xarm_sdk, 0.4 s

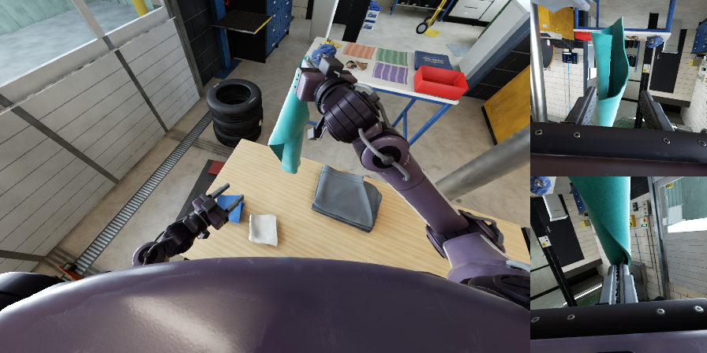R 567 -101 1418, 98 20 -9, -18 97 15, 2. L 398 108 1094, 76 -63 -15, 64 77 0, 58. Base. Head 0 58. Camera 122 0 1639, 53 0 -85, 0 -100 0
right.set_servo_cartesian([566.6, -100.8, 1418.2, 121.0, 79.9, 132.1])
right.set_gripper_position(18)
left.set_servo_cartesian([398.3, 107.9, 1094.2, 178.2, 81.2, 138.7])
left.set_gripper_position(446)
base.move(0.0, 0.0, 0.0)
head.move(0.1, 57.9)

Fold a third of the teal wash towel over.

right.set_servo_cartesian([567.6, -96.5, 1421.1, 109.1, 74.1, 120.5])
right.set_gripper_position(0)
left.set_servo_cartesian([397.4, 97.6, 1101.3, 180.7, 84.8, 143.0])
left.set_gripper_position(469)
base.move(-0.1, 0.0, 0.0)
